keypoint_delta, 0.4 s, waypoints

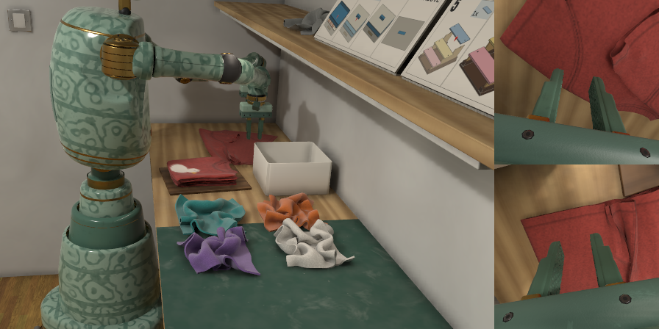R 56 583 1891, 0 100 0, -98 0 -21, 30. L 52 583 2210, 0 100 1, -98 0 -21, 30. Base. Camera 693, 2 35 94, 100 -5 0

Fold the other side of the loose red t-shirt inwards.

R499527499502501501502501501 L500527500500501500500501500 B500500500
